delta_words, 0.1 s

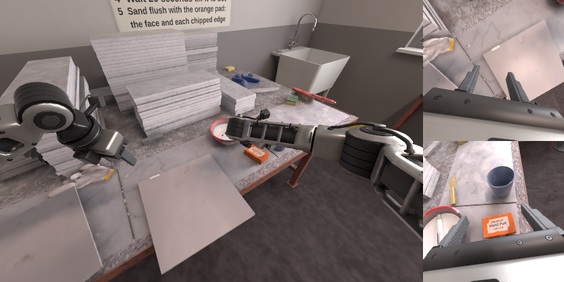R 194 423 489, 57 64 52, 67 0 -74, 108. L -243 324 292, 7 94 34, 98 0 -22, 55. Base. Head -2 42. Camera 1325, 0 66 75, 100 0 0

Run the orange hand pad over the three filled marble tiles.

R right 1 down 42 away 2 tipaway 0 L right 0 B500500500
